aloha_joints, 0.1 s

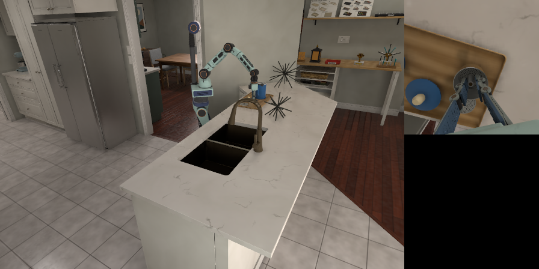R joints 21 41 -16 95 15 47 -37, 481 -278 975, 1 1 -100, -10 -100 -1, 21. Torso joints 445. Base. Camera -213 -2646 1852, 6 89 -45, 99 -9 -5
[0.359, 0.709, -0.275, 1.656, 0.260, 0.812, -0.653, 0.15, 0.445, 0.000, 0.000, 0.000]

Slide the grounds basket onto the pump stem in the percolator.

[0.359, 0.708, -0.275, 1.656, 0.260, 0.812, -0.654, 0.00, 0.445, 0.000, 0.000, 0.000]
